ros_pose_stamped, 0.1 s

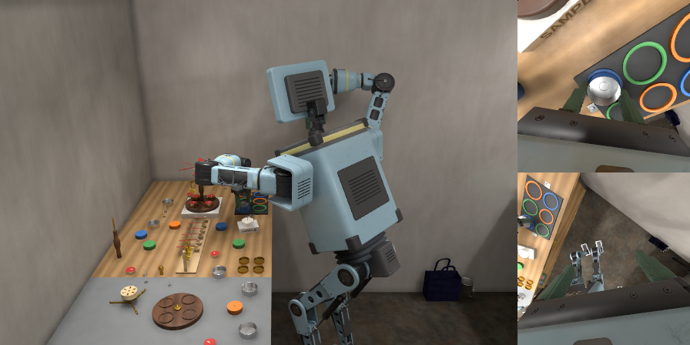R 342 -265 1187, 0 0 -100, 0 -100 0, 110. L 474 118 838, -1 1 -100, 0 -100 -1, 56. Base. Camera -978 1348 1779, 68 -63 -38, -69 -73 -3
right_pose: {position: {x: 0.3415, y: -0.2647, z: 1.1871}, orientation: {x: -1.000, y: 0.000, z: 0.001, w: 0.001}}
right_gripper: {position: 0.1100}
left_pose: {position: {x: 0.4739, y: 0.1182, z: 0.8383}, orientation: {x: -1.000, y: 0.000, z: 0.003, w: 0.003}}
left_gripper: {position: 0.0556}
base: {forward: 0.0000, left: 0.0000, turn_left: 0.000}

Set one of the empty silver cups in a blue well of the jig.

left_pose: {position: {x: 0.4739, y: 0.1181, z: 0.8353}, orientation: {x: -1.000, y: 0.000, z: 0.000, w: 0.006}}
left_gripper: {position: 0.0707}
base: {forward: -0.0002, left: -0.0002, turn_left: 0.000}
